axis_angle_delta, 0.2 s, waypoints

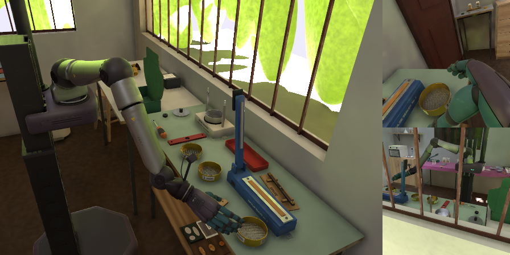R 427 -647 110, 81 -7 -58, -1 -99 12, 96, tips 15 -15 121, 21 109 122, 4 110 123, -13 110 120, -28 107 100. Base. Camera -1 -1207 803, 39 77 -50, 90 -43 3

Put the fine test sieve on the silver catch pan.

position: 0.3 -3.3 -1.8; rotation: -0.18 -0.95 0.26 2.6; thumb: 0.0 0.0 0.0; index: 0.0 0.0 0.0; middle: 0.0 0.0 0.0; ring: 0.0 0.0 0.0
